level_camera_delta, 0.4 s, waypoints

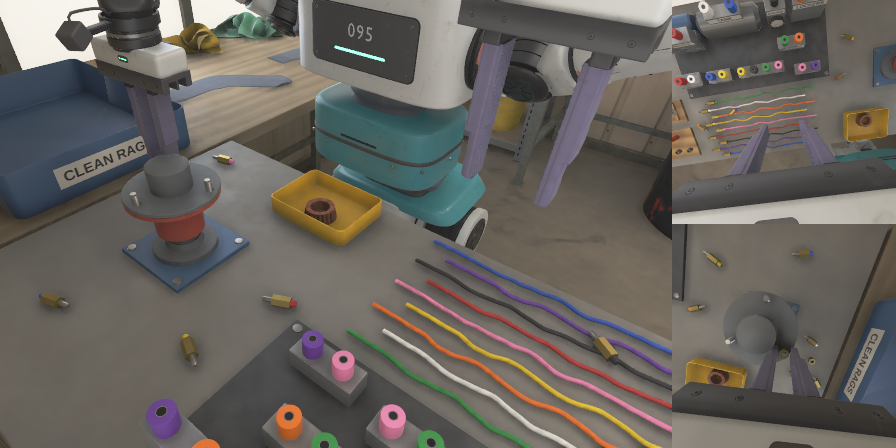R -250 341 587, 0 100 0, -85 0 53, 23. L 157 208 338, 0 100 0, -78 0 63, 56. Base. Camera 1326, 1 62 79, 100 -2 0

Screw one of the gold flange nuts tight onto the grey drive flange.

R500501500500396500500 L500500500 B500500500
